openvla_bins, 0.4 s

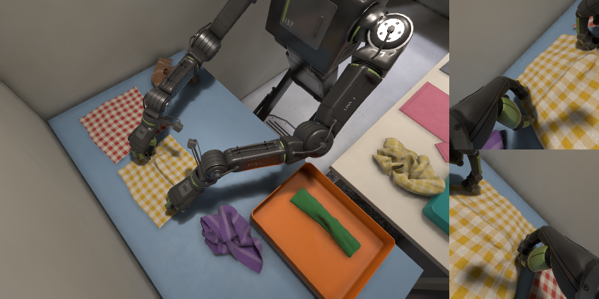R -277 19 896, -7 49 87, -63 65 -42, 0, tips 16 42 123, 24 55 124, 6 54 124, -10 43 56, -22 42 51. L -140 165 817, -7 47 88, 86 -42 30, 42, tips 15 -18 124, 24 -75 125, 6 -75 125, -10 -40 66, -21 -39 60. Base. Camera 830, 5 -46 -88

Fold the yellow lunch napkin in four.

128 128 128 128 128 128 0 128 128 128 128 128 128 128 128 128 128 128 128 128 128 128 130 124 130 127 129 127 121 128 130 128 128 126 128 128 126 128 128 128 128 128 128 128 128 128 128
